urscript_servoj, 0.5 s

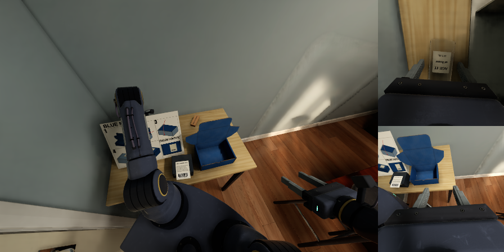R joints -22 -34 -34 137 5 40 117, 313 -229 336, 58 50 -65, 65 -76 -1, 60. L joints 36 54 -28 69 31 52 54, 432 560 21, 14 -21 -97, -83 -55 0, 84. Torso joints 576. Base. Camera 39 35 784, 55 28 -78, 45 -89 0
servoj([-0.3822, -0.5974, -0.5891, 2.3872, 0.0899, 0.6944, 2.0495]) # right
rq_move(115) # right
servoj([0.6207, 0.9465, -0.4917, 1.2040, 0.5393, 0.9130, 0.9400]) # left
rq_move(60) # left
set_torso([0.576])
set_base([0.000, 0.000, 0.0000])

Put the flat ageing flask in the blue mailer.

servoj([0.6197, 0.9466, -0.4925, 1.2047, 0.5403, 0.9129, 0.9453]) # left
rq_move(153) # left
set_base([0.000, 0.000, -0.0005])
